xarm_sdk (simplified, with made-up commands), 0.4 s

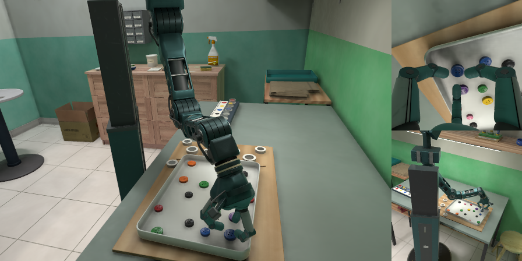R 142 -539 38, -1 0 -100, -30 95 0, 34, tips 0 -25 137, 22 13 136, -22 13 136. Base. Camera -19 -975 509, 17 90 -41, 98 -21 -4
arm.set_servo_cartesian([141.9, -538.8, 38.3, -179.9, -0.3, -162.5])
arm.set_gripper_position(195)
arm.move_thumb(0.0, -25.2, 136.7)
arm.move_index(21.9, 12.7, 136.3)
arm.move_middle(-21.8, 12.6, 136.3)
base.move(0.0, 0.0, 0.0)

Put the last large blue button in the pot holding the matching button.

arm.set_servo_cartesian([139.7, -536.2, 16.4, -180.0, -0.3, -162.5])
arm.move_thumb(0.0, -25.1, 136.6)
arm.move_index(22.1, 12.3, 136.4)
arm.move_middle(-22.0, 12.2, 136.4)
